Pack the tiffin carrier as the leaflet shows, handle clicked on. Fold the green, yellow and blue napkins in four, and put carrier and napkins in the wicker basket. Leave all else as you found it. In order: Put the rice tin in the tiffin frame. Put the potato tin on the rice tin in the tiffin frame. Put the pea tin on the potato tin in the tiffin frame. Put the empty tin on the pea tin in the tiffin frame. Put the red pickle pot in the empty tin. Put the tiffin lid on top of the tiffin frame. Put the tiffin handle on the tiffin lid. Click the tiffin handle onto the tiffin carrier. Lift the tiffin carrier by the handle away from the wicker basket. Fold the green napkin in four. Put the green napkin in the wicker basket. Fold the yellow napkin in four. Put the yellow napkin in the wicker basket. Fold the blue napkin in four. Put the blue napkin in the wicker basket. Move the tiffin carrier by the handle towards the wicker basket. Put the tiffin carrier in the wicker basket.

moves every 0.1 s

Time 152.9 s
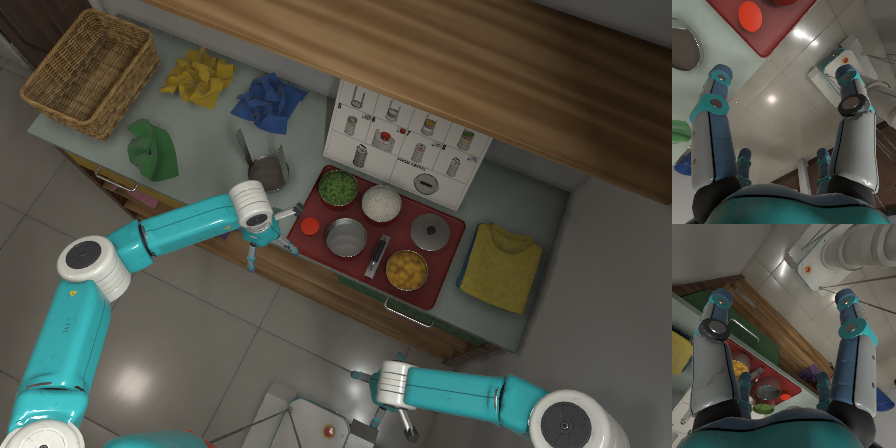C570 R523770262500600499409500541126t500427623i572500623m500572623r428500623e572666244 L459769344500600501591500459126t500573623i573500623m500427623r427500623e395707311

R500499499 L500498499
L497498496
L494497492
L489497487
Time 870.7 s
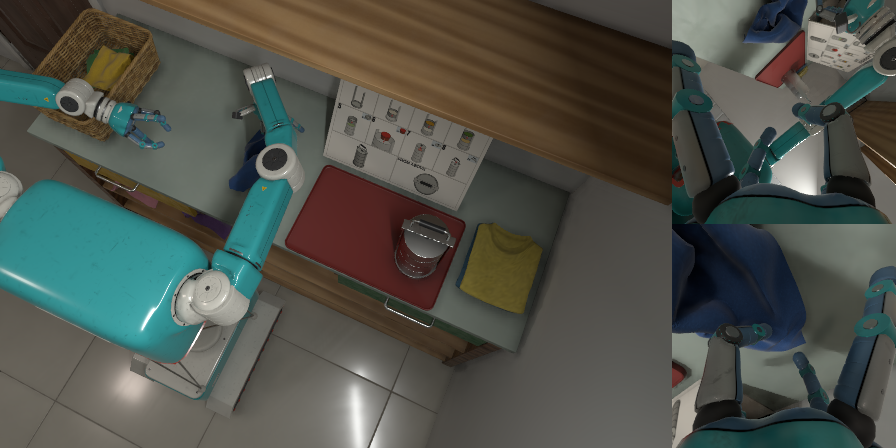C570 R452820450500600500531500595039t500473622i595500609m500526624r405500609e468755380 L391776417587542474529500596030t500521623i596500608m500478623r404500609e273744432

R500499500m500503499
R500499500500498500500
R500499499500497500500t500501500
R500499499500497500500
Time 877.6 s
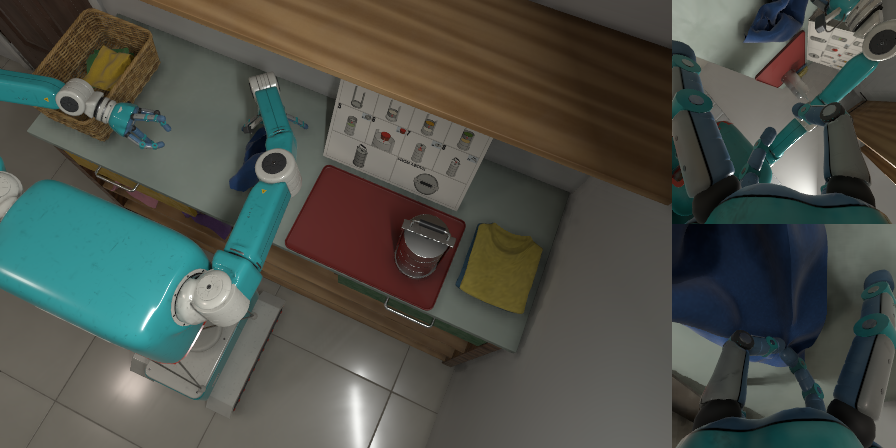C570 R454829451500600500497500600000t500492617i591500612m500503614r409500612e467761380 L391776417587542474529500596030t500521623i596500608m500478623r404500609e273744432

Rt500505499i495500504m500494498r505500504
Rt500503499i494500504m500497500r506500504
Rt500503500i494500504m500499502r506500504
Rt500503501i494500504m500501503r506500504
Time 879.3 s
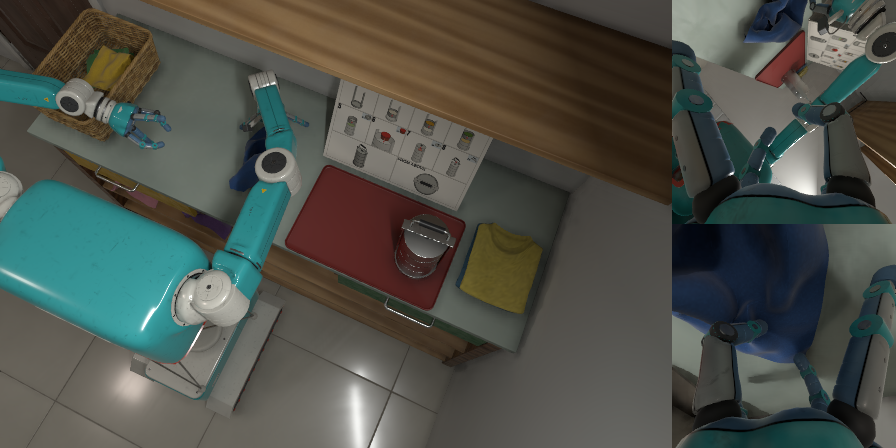C570 R454827451500600500497500600044t500468623i596500609m500526623r404500609e467760381 L391776417587542474529500596030t500521623i596500608m500478623r404500609e273744432

Rt500510498i499500501m500485495r501500501
Rt500501501i500500499m500501500r500500499
R500498499t500505499m500493498
Rt500499501i501500499m500508502r499500499
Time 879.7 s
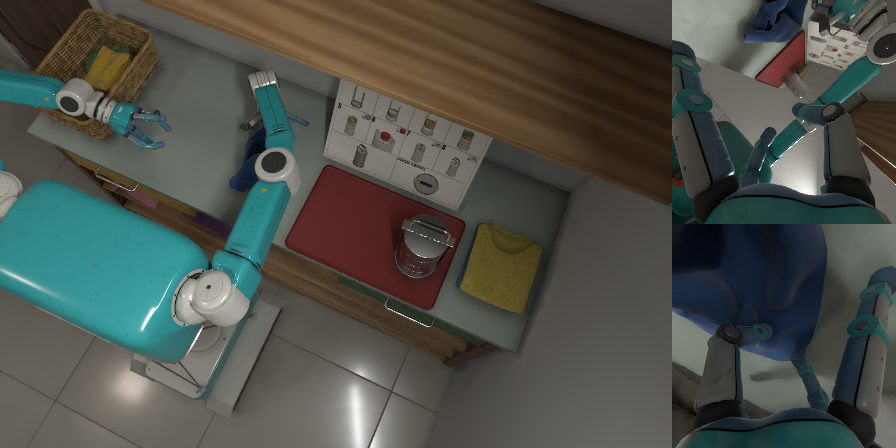C570 R454826451500600500497500600034t500473623i594500610m500521622r406500610e467759381 L391776417587542474529500596030t500521623i596500608m500478623r404500609e273744432

hold
Ri502500498r498500498
Ri503500497m500504501r497500497
hold
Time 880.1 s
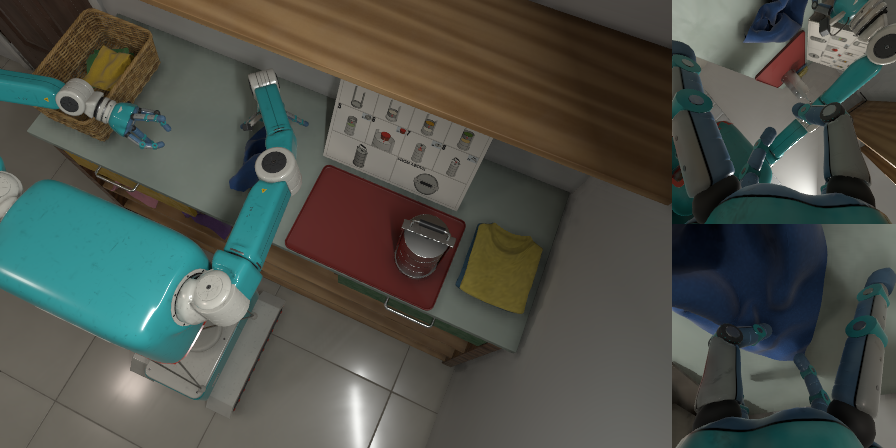C570 R454826451500600500497500600039t500473623i594500611m500526623r406500611e467759381 L391776417587542474529500596030t500521623i596500608m500478623r404500609e273744432

hold
R500500499
R501501499
R501502500
R501503500
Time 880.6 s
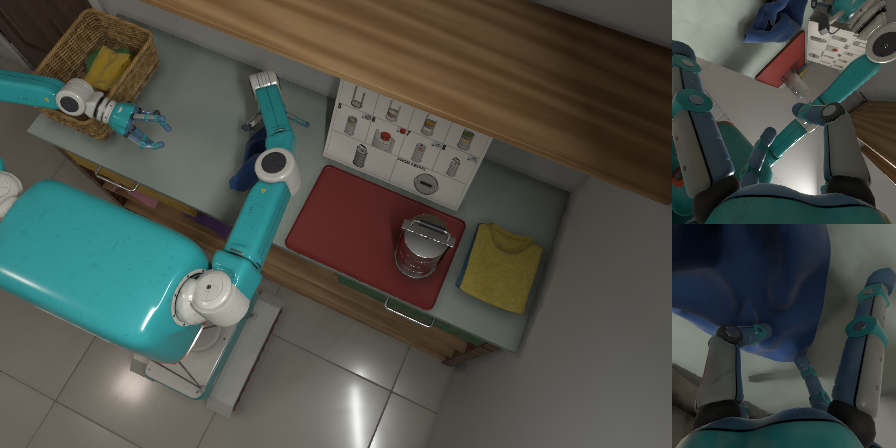C570 R454827451500600500497500600040t500473623i594500611m500526623r406500611e466760381 L391776417587542474529500596030t500521623i596500608m500478623r404500609e273744432

R501503499
R501502499
R500501499
R500501499
R500501499
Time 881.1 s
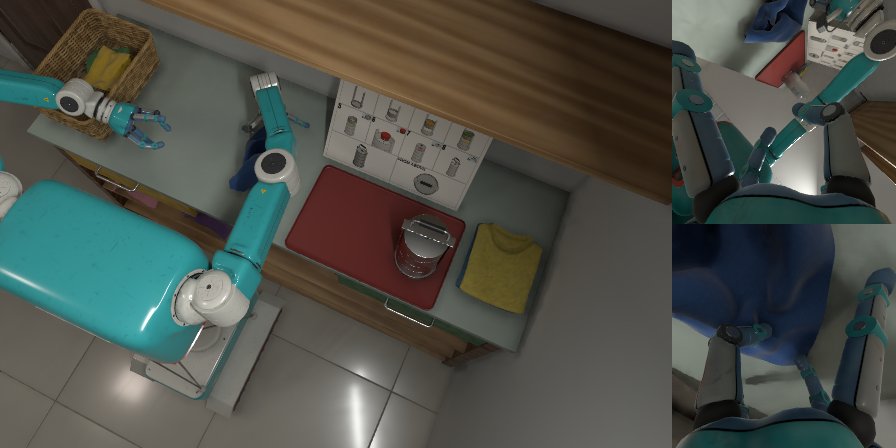C570 R454828451500600500497500600039t500473623i594500611m500526623r406500611e466761381 L391776417587542474529500596030t500521623i596500608m500478623r404500609e273744432

hold
hold
Rt500507500m500492500
hold
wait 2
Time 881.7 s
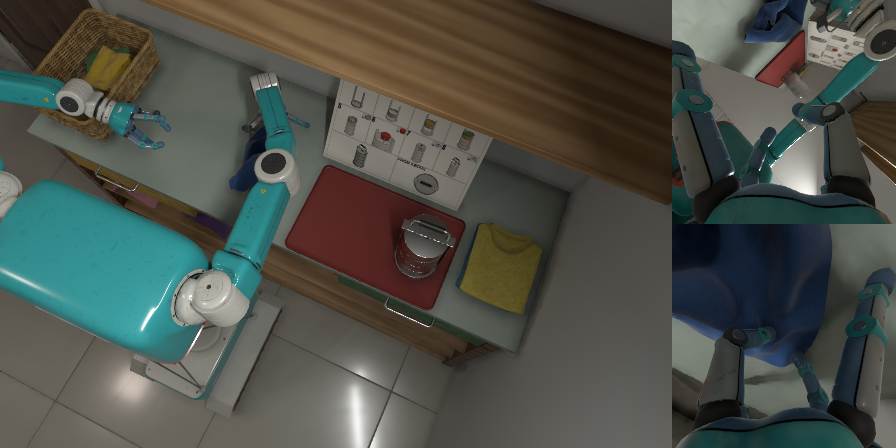C570 R454828451500600501497499600028t500479623i594500611m500521623r406500611e466761381 L391776417587542474529500596030t500521623i596500608m500478623r404500609e273744432

hold
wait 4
Rt500507500m500493500
hold
Rm500493500
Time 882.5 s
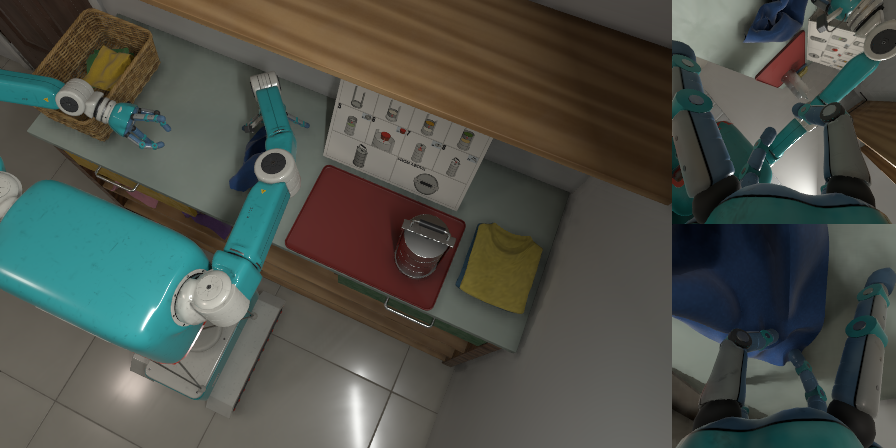C570 R454828451500600500497500600018t500484623i594500611m500516623r406500611e466761381 L391776417587542474529500596030t500521623i596500608m500478623r404500609e273744432

Rm500494500
hold
hold
Rm500499500
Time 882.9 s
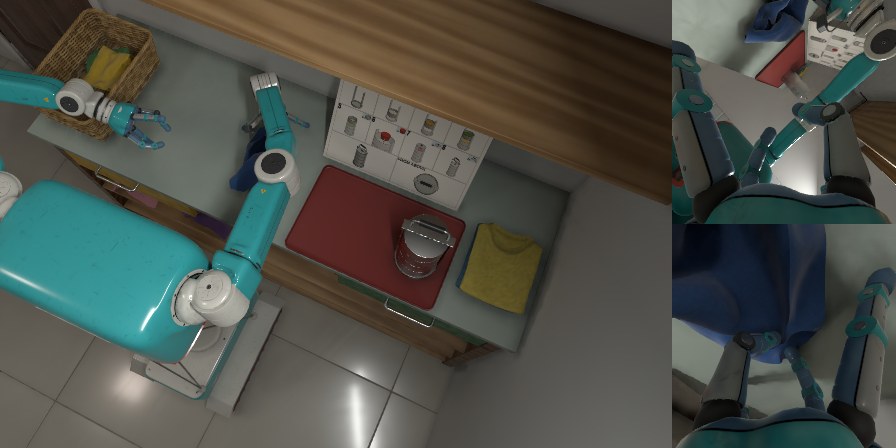C570 R454828451500600500497500600010t500486623i594500611m500510623r406500611e466761381 L391776417587542474529500596030t500521623i596500608m500478623r404500609e273744432

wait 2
Rt500507500m500496500
hold
Rm500497500
hold
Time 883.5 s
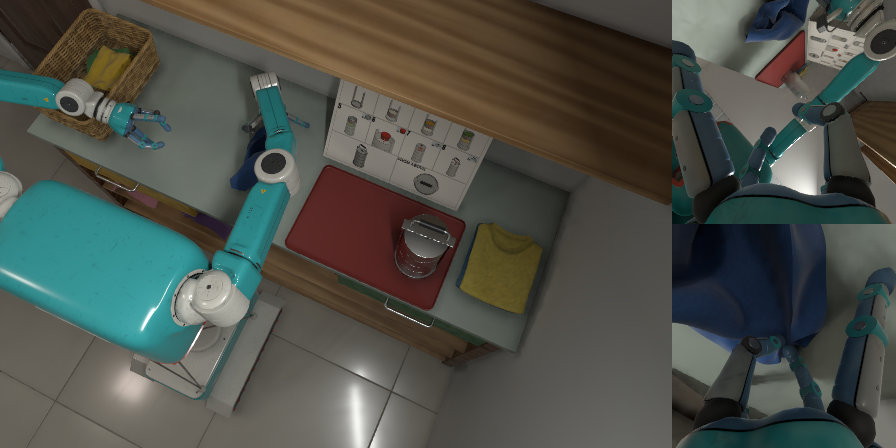C570 R454828451500600500497500600001t500493623i594500611m500507623r406500611e466761381 L391776417587542474529500596030t500521623i596500608m500478623r404500609e273744432

hold
hold
hold
hold
hold
Rt500505498m500495497
hold
hold
Rt500504498
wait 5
R500499499
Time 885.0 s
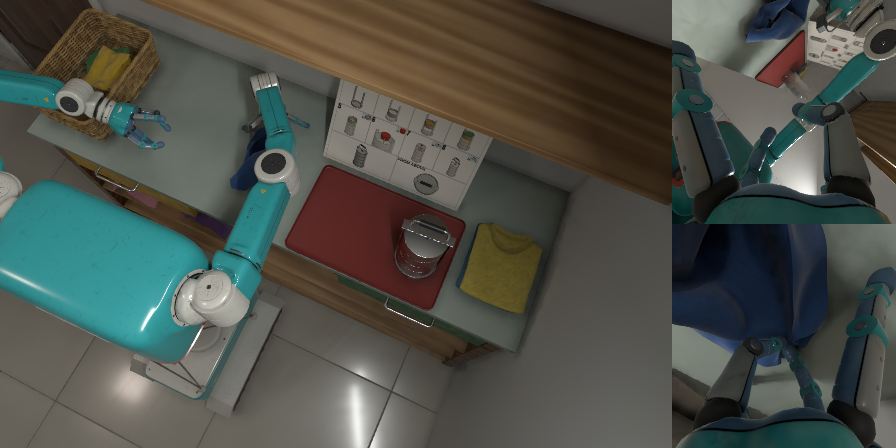C570 R454828451500600500497500600000t500494623i594500610m500507622r406500610e466761381 L391776417587542474529500596030t500521623i596500608m500478623r404500609e273744432

R500498499
R500496500
R500494499
R499492499
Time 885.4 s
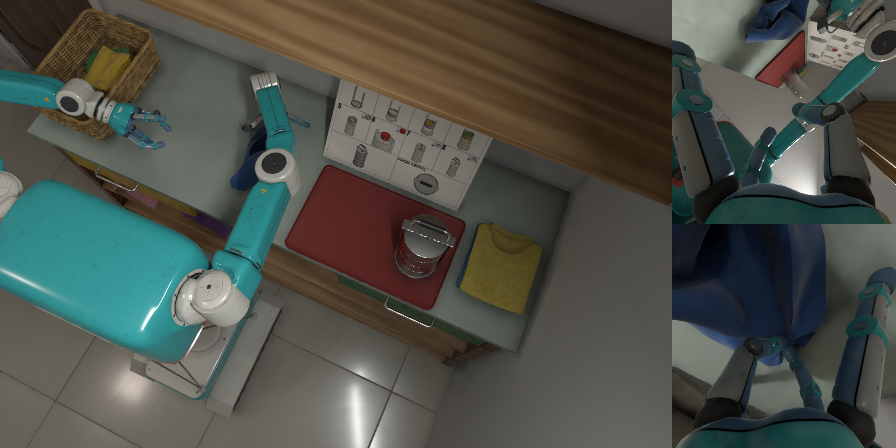C570 R454827451500600500497500600000t500494623i594500610m500507622r406500610e467760380 L391776417587542474529500596030t500521623i596500608m500478623r404500609e273744432

R499491499
R499492498
R499493497e503492501
R500492497e504492500
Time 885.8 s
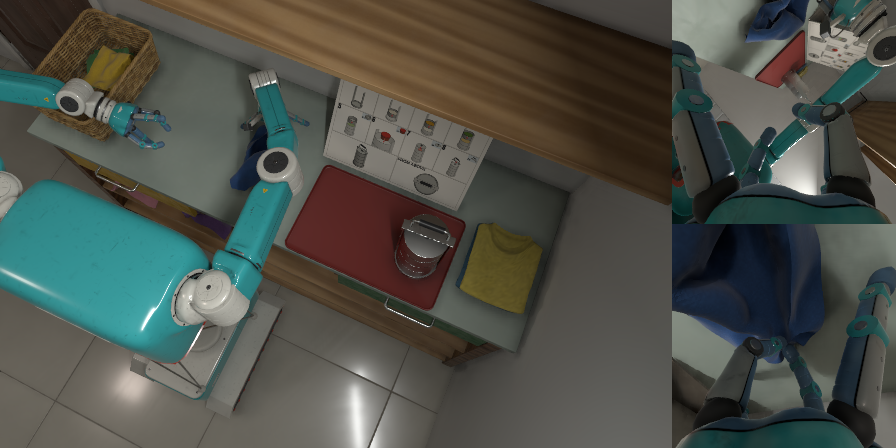C570 R454825450500600500497500600000t500494623i594500610m500507622r406500610e468758380 L391776417587542474529500596030t500521623i596500608m500478623r404500609e273744432

R500492497
R499493496
R499492496
R500492496
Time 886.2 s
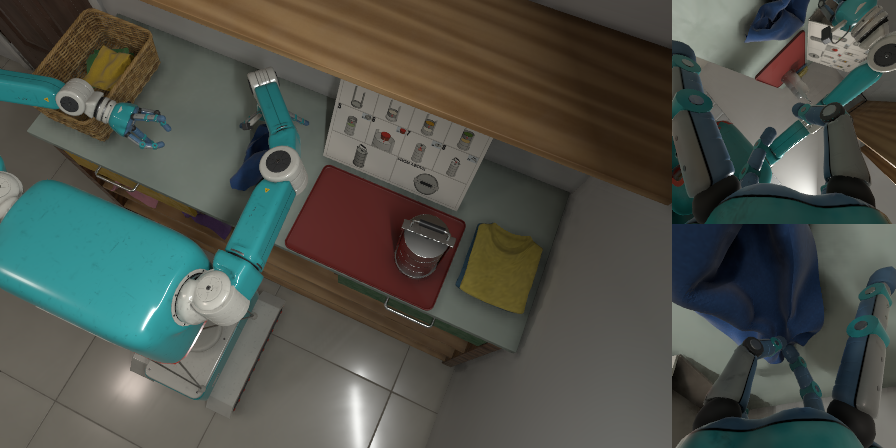C570 R454822449500600500497500600000t500494623i595500610m500507622r405500610e470756379 L391776417587542474529500596030t500521623i596500608m500478623r404500609e273744432

R499493496
R499494497
R500494498
R500495498
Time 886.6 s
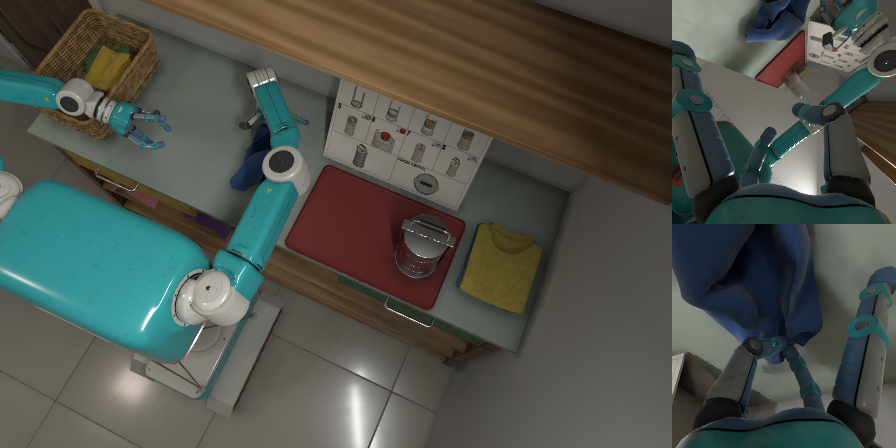C570 R454820448500600500497500600000t500494623i595500610m500507622r405500610e472754379 L391776417587542474529500596030t500521623i596500608m500478623r404500609e273744432

R499496498
hold
hold
hold
R499496498
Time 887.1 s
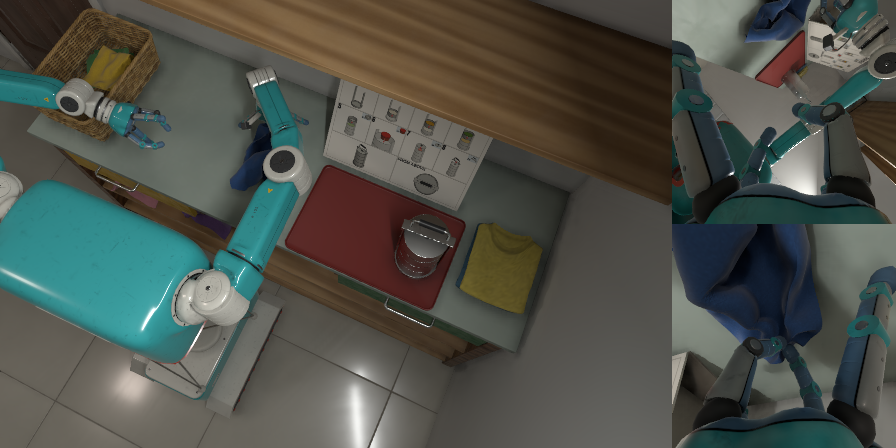C570 R454819448500600500497500600000t500494623i595500610m500507622r405500610e472754378 L391776417587542474529500596030t500521623i596500608m500478623r404500609e273744432

R498493496500499500500
R498490494500498500500
R498489492500498500500
R497487491500497500500
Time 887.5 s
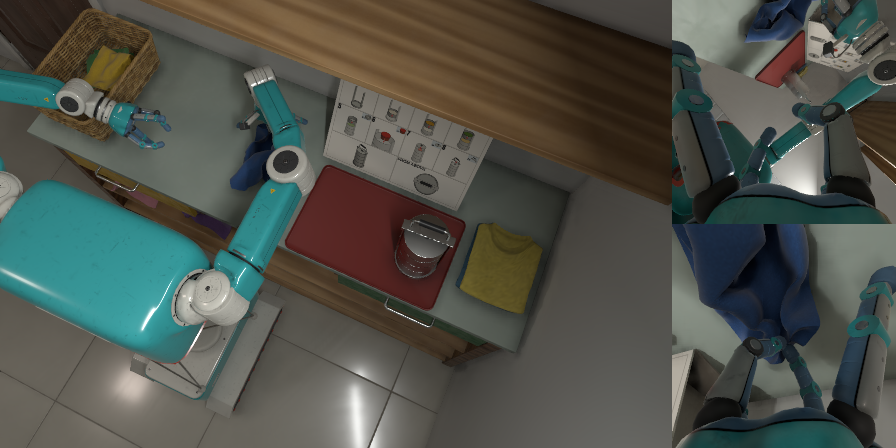C570 R453816446500600500495500600000t500494623i595500610m500507622r405500610e475752377 L391776417587542474529500596030t500521623i596500608m500478623r404500609e273744432

R496486491499497500500
R496485490499497500500
R496484490500497500500
R497484490500497500500
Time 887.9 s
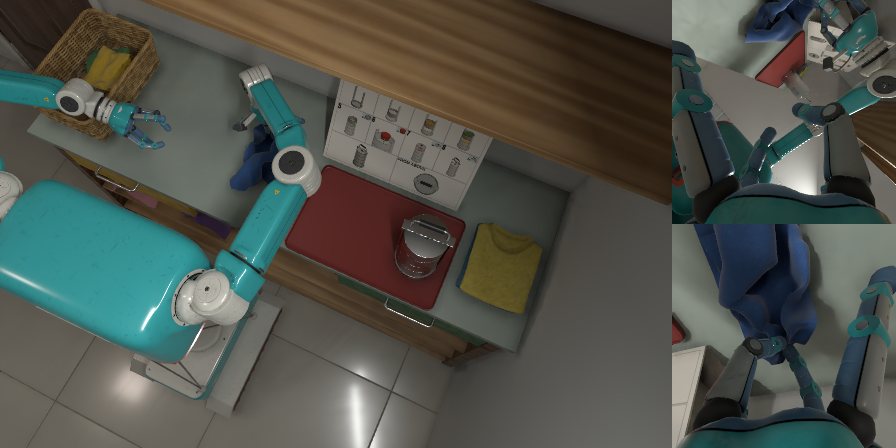C570 R452810442500600500490500600000t500494623i595500610m500507622r405500610e478748375 L391776417587542474529500596030t500521623i596500608m500478623r404500609e273744432

R497485491500497500500
R496486491500497500500
R496485490500497500500
R496485490500496500500
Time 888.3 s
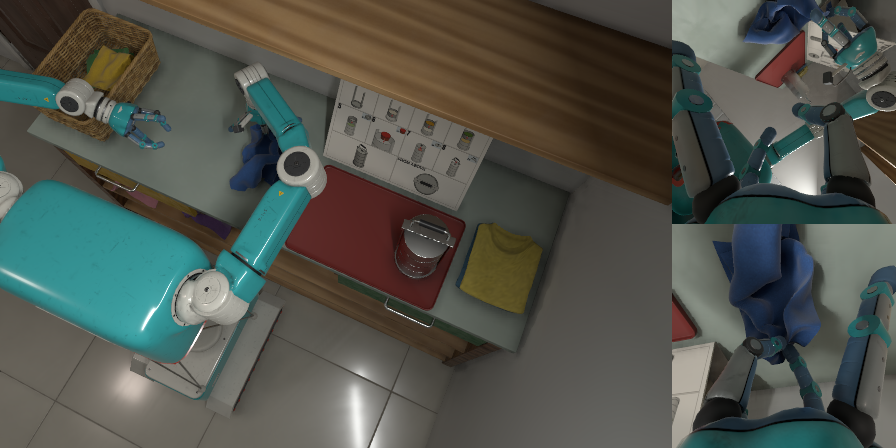C570 R450804438500600500486500599000t500494623i595500609m500507622r405500609e481744373 L391776417587542474529500596030t500521623i596500608m500478623r404500609e273744432

R496485490500496500500e505489495
R497485491500497500500e504489496
R496485491500497500500e504489495
R496485490500496500500e505492495
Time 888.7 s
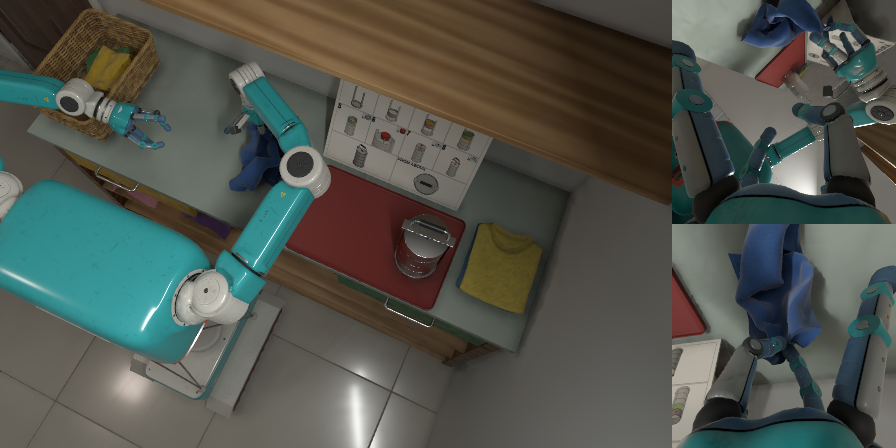C570 R449798434500600500481500598000t500494623i595500609m500507622r405500609e483739371 L391776417587542474529500596030t500521623i596500608m500478623r404500609e273744432

R496485490499496500500e504492495
R497485490499495500500e504492495
R497485490500495500500
R496484491500495500500
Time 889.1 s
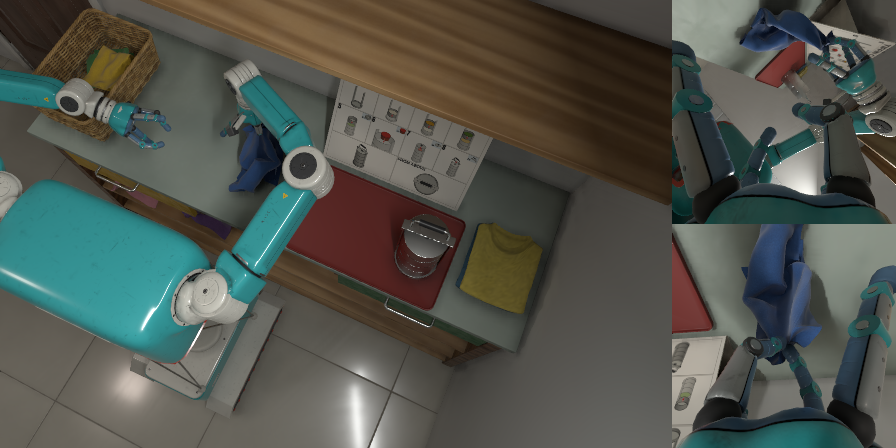C570 R447792430500600500474500596000t500494623i595500609m500507622r405500609e485736369 L391776417587542474529500596030t500521623i596500608m500478623r404500609e273744432

R496485490500494500500
R496485490500493500500
R496485490500493500500
R496485490500493500500
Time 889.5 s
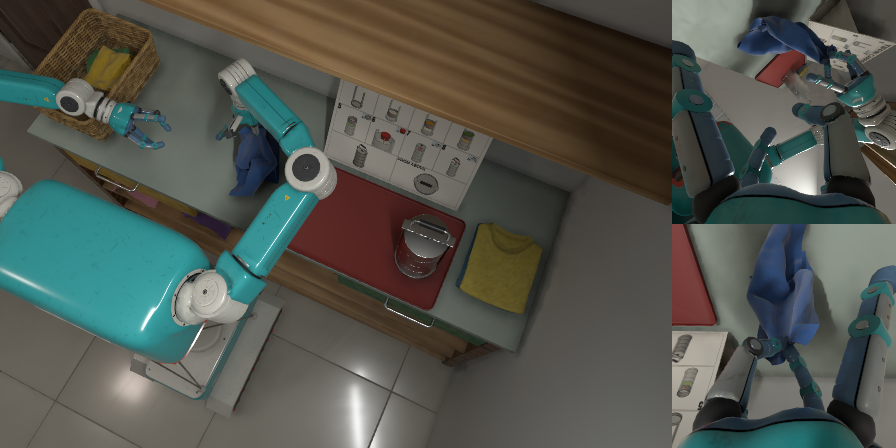C570 R446786426500600500464500593000t500494623i595500609m500507622r405500609e487733367 L391776417587542474529500596030t500521623i596500608m500478623r404500609e273744432

R496485490500493500500
R496485491500494500500
R496485491500494500500
R497485490499493500500
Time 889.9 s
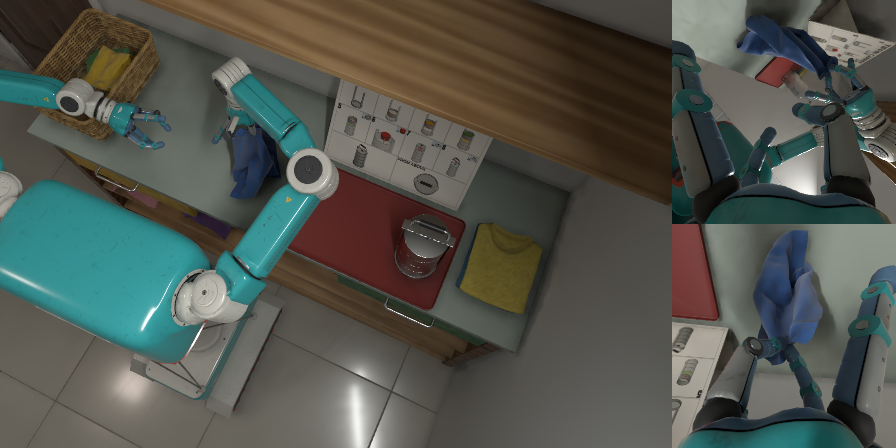C570 R444780423500600500455500589000t500494623i595500609m500507622r405500609e488730365 L391776417587542474529500596030t500521623i596500608m500478623r404500609e273744432

R497485490499493500500
R496485490500493500500
R496485490500493500500
R496485490500494500500
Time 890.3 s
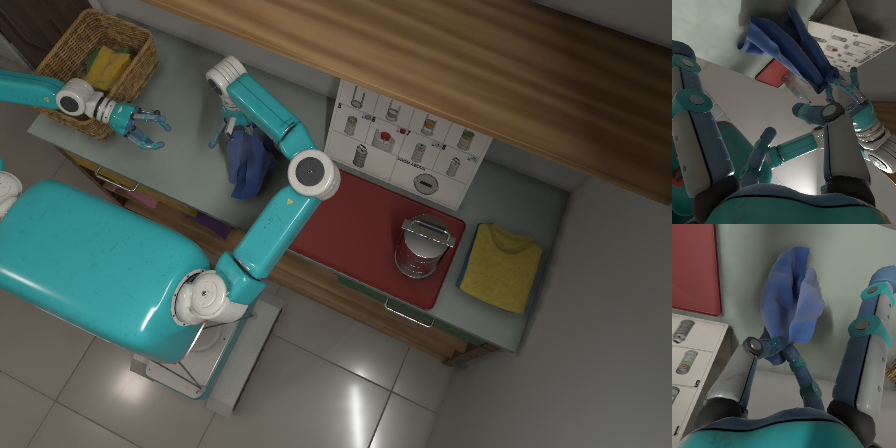C570 R443774419500600500446500584000t500494623i595500609m500507622r405500609e489727363 L391776417587542474529500596030t500521623i596500608m500478623r404500609e273744432

R496485491500494500500
R496485490500493500500
R496485490500493500500
R496486491500493500500
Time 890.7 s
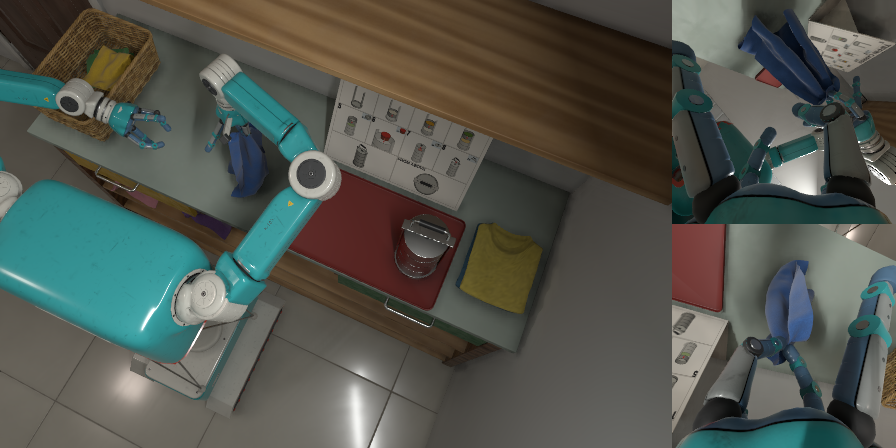C570 R441768415500600500438500578000t500494622i595500609m500507622r405500609e489725361 L391776417587542474529500596030t500521623i596500608m500478623r404500609e273744432

R497486491500493500500
R497486491500493500500e500491495
R497487492500493500500
R497488492500493500500
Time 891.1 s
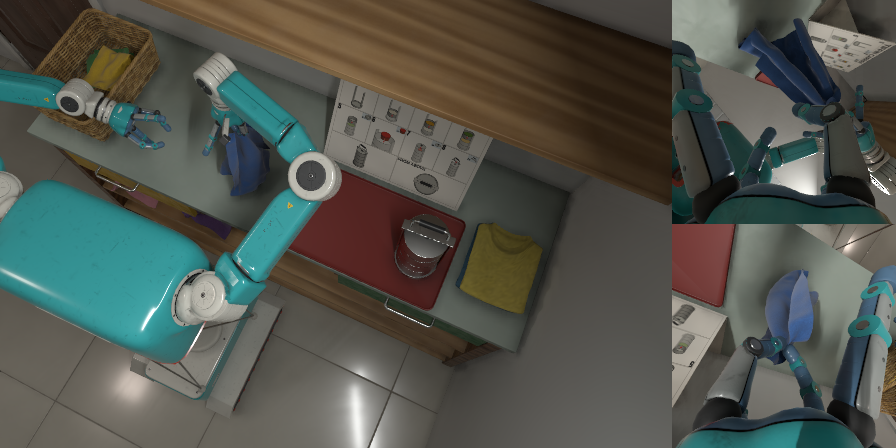C570 R440763411500600500430500571000t500494622i595500609m500507622r405500609e489721360 L391776417587542474529500596030t500521623i596500608m500478623r404500609e273744432

R497488492500493500500
R497488492500493500500
R497488493500493500500
R497489493500493500500
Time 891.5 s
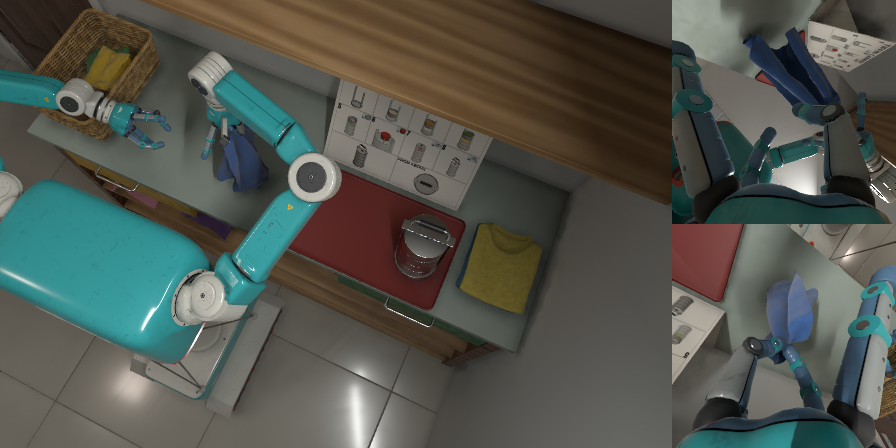C570 R439758408500600500422500563000t500494622i595500609m500507622r405500609e489720359 L391776417587542474529500596030t500521623i596500608m500478623r404500609e273744432

R497489493500493500500
R498489493500493500500
R498489493500493500500
R497489493500493500500
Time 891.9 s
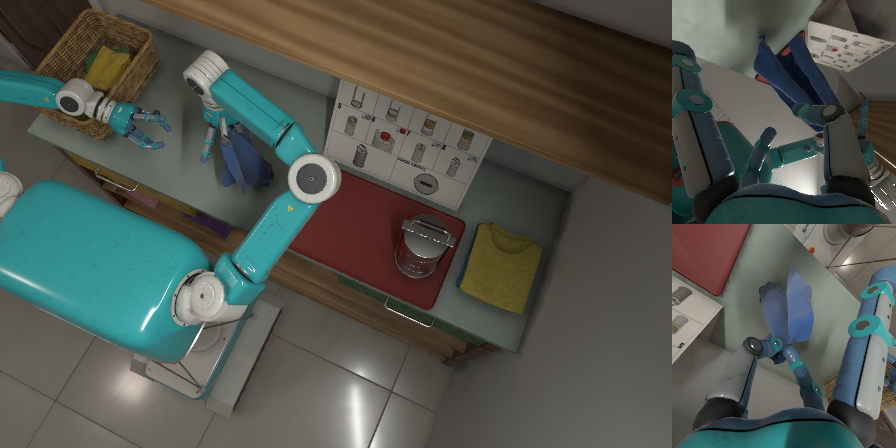C570 R438754406500600500416500554000t500494622i595500609m500507622r405500609e489718358 L391776417587542474529500596030t500521623i596500608m500478623r404500609e273744432

R497488494499492500500
R498488494499492500500
R498489495500493500500
R498488495501493500500e498491496
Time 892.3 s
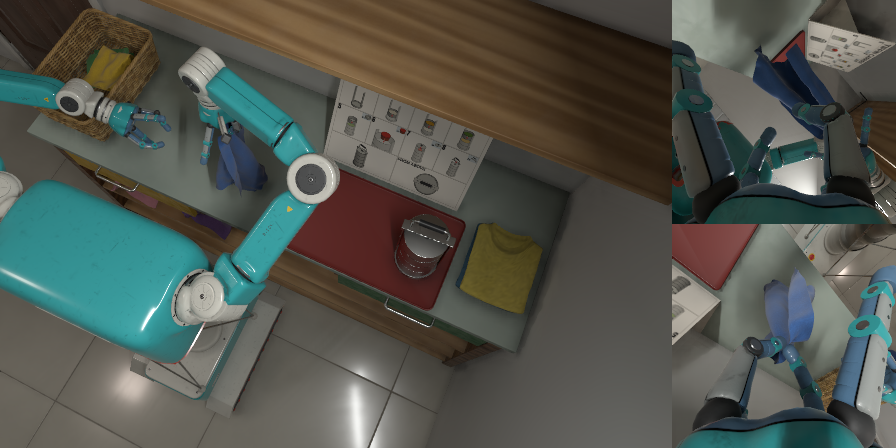C570 R437750403500600500410500544000t500494622i595500609m500507622r405500609e489717357 L391776417587542474529500596030t500521623i596500608m500478623r404500609e273744432

R498488495500493500500e497489495
R498488496500493500500e497490496
R499488497500493500500e497491497
R500488498500493500500e497491496
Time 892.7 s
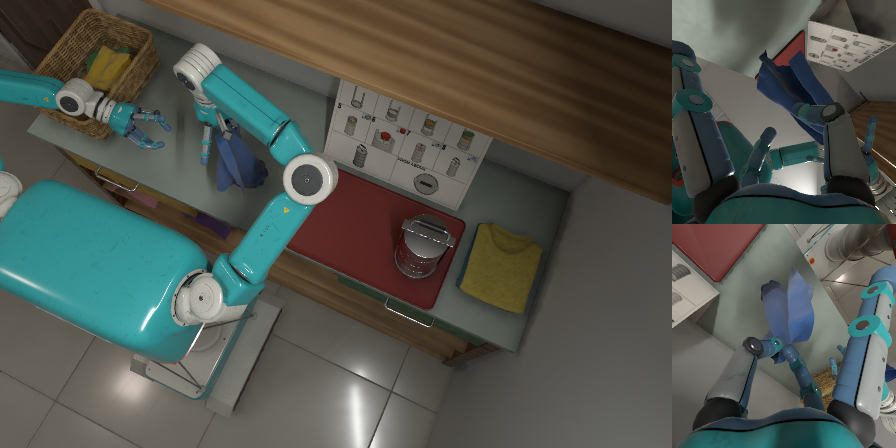C570 R436745402500600500406500534000t500494622i595500609m500507622r405500609e488712355 L391776417587542474529500596030t500521623i596500608m500478623r404500609e273744432

R499488498500493499500e496491496
R499487498500493499500e496491496
R499487498500493500500e496491496
R500488498500493500500e497492496
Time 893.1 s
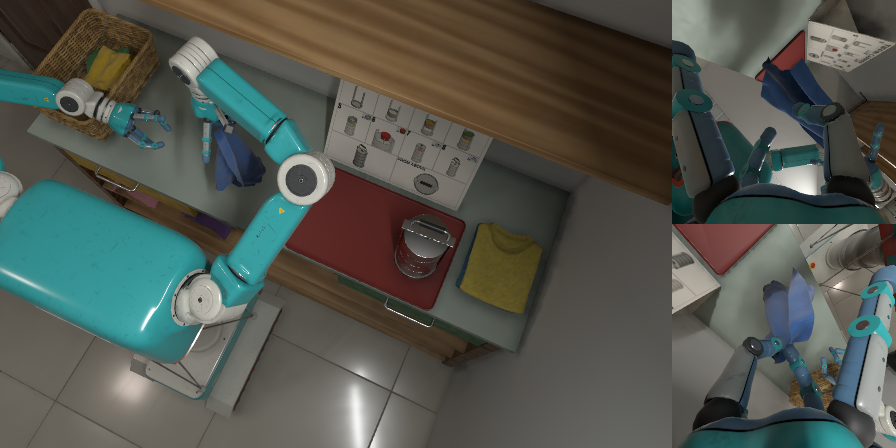C570 R436740402500600500403500524000t500494622i595500609m500507622r405500609e486708354 L391776417587542474529500596030t500521623i596500608m500478623r404500609e273744432

R499488498500493500500e497492496
R499489498500493500500e496492496
R499491499500495500500e497493496
R500493499500496500500
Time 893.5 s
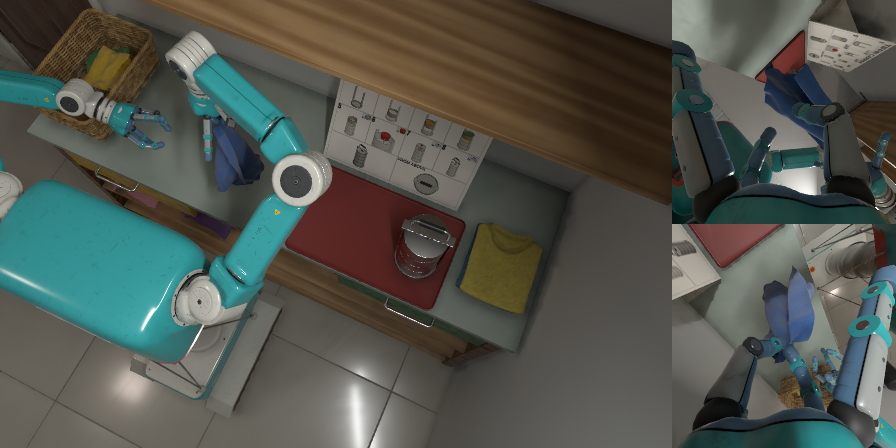C570 R436736401500600500401500515000t500494622i595500609m500507622r405500609e484705352 L391776417587542474529500596030t500521623i596500608m500478623r404500609e273744432

R499494499
R499497499500499500500
hold
hold
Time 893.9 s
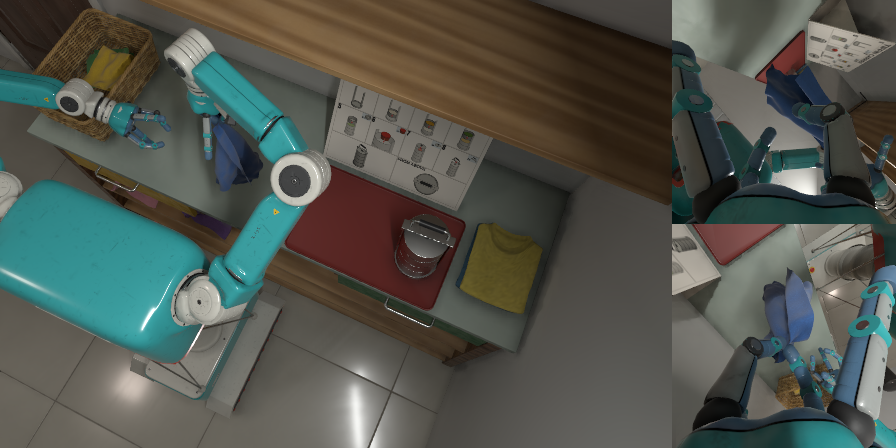C570 R436735401500600500401500512000t500494622i595500609m500507622r405500609e484704352 L391776417587542474529500596030t500521623i596500608m500478623r404500609e273744432

hold
hold
hold
hold
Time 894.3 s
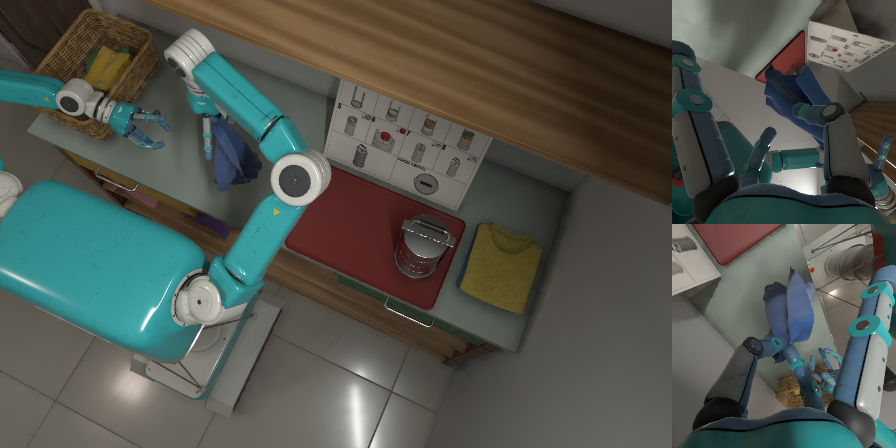C570 R436735401500600500401500512000t500494622i595500609m500507622r405500609e484704352 L391776417587542474529500596030t500521623i596500608m500478623r404500609e273744432

hold
hold
hold
R500498499
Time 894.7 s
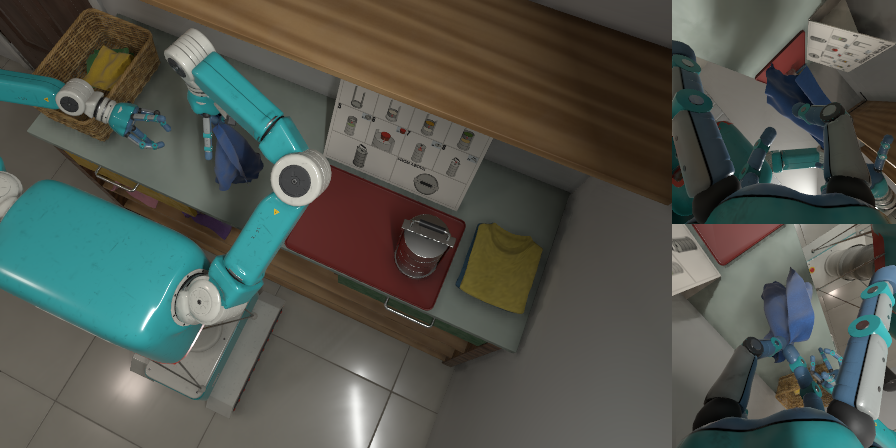C570 R436735401500600500401500512000t500494622i595500609m500507622r405500609e484704352 L391776417587542474529500596030t500521623i596500608m500478623r404500609e273744432

hold
hold
hold
hold
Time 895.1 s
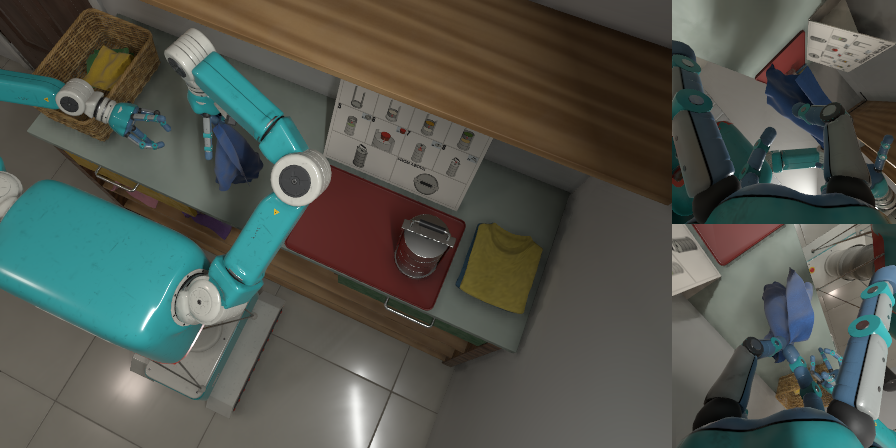C570 R436735401500600500401500512000t500494622i595500609m500507622r405500609e484704352 L391776417587542474529500596030t500521623i596500608m500478623r404500609e273744432

hold
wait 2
L501499499499500500500
R500499499500501500500 L502500499
R500499499500503500500 L504500499498499500500
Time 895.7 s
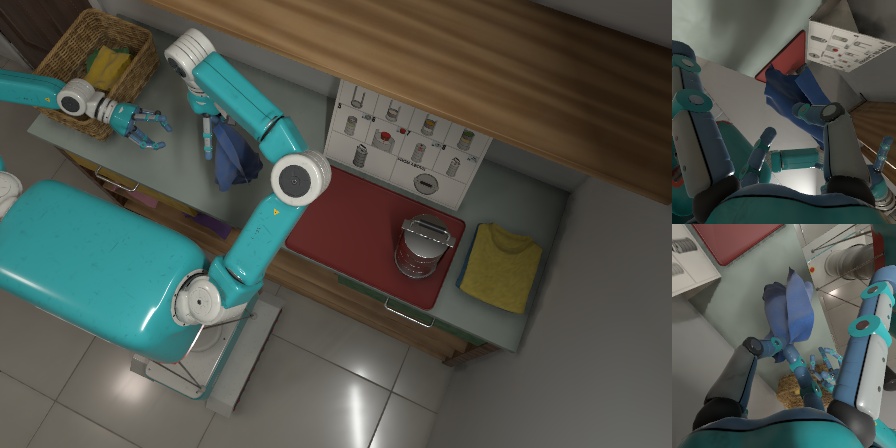C570 R436735401500600500401500514000t500494622i595500609m500507622r405500609e484704352 L392776417587542474529501596030t500521623i596500608m500478623r404500609e273744432

R499499499501504500500 L505500499498498499500
R499498499501504500500 L506500500497498499500
R500498499500504500500 L506501500497499500500
R500499499500504500500 L507501500497499500500
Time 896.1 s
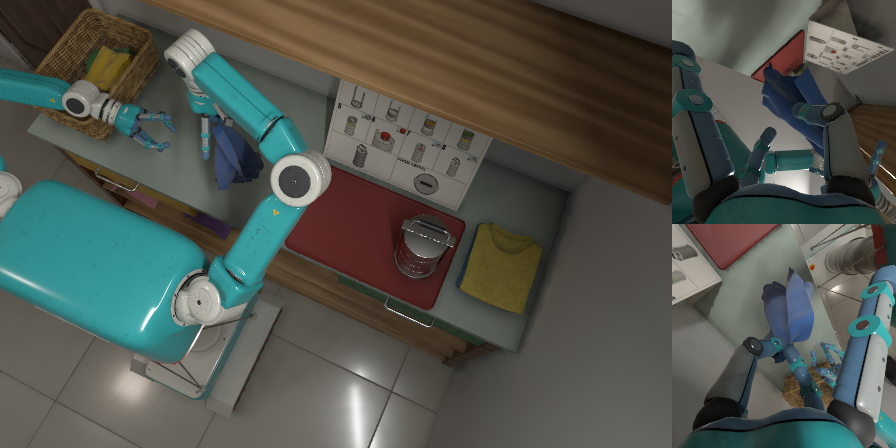C570 R436735401500600500402500520000t500494622i595500609m500507622r405500609e484704352 L394777417588541474526505596030t500521623i596500608m500478623r404500609e276745433

R500499499500505500500 L507500499496498499500
R499499499500505500500 L507500499496498499500
R499498499500505500500 L507501500497498500500
R500499500500504500500 L507501500497498500500
